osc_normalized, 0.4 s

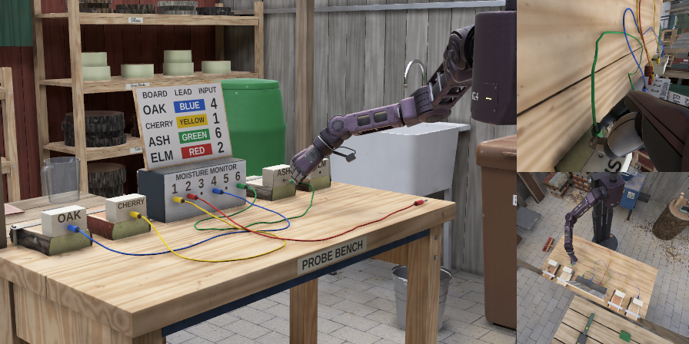R 380 -613 60, 28 -64 -72, 74 62 -26, 3, tips 13 27 104, 13 49 106, 6 38 53, -9 36 47, -18 35 42. Base. Camera 792 1395 478, -14 -97 -19, -99 15 0

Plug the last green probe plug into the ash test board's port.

[0.033, -0.043, 0.000, 0.000, 0.000, 0.000, 1.00, 0.000, 0.000, 0.000, 0.000, 0.000, 0.000, 0.000, 0.000, 0.000, 0.000, 0.000, 0.000, 0.000, 0.000, 0.000, 0.000, 0.000, 0.000]
